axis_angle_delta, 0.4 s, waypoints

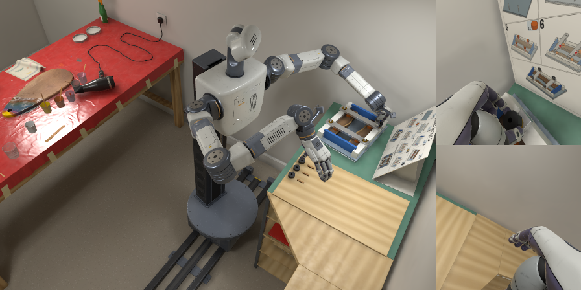R 550 -73 1222, 0 0 -100, 100 0 0, 96, tips 15 -12 123, 21 106 124, 4 106 125, -13 107 122, -28 104 102. L 499 628 939, -1 0 -100, -18 -98 0, 12, tips 21 -28 124, 15 -68 125, 7 -44 64, -10 -41 57, -21 -40 52. Base. Camera 934 -936 2296, -49 46 -74, 68 73 1

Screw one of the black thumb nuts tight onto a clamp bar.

right position: 0.1 0.0 0.0
left position: 0.1 0.0 0.1; rotation: -0.01 -0.02 -1.00 26.9; gripper: 0.0; thumb: -0.4 -3.9 -2.0; index: 0.9 4.3 -2.2; middle: 0.0 -0.2 -0.1; ring: -0.1 -0.1 -0.1; little: 0.0 0.0 0.0
base: 0.0 0.0 0.0
